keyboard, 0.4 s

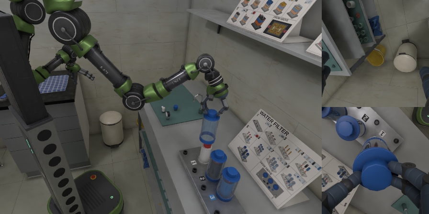R 258 519 741, 1 100 0, -89 1 46, 35, tips 0 -26 144, 12 26 146, -12 26 146. L -525 646 1270, 40 90 18, -91 38 16, 126, tips 0 75 145, 12 -74 147, -12 -74 147. Base. Camera 883, 2 56 83, 100 -4 0

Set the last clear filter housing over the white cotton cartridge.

R> d6 f4 x15 L> d5 B 3 -1 0.1
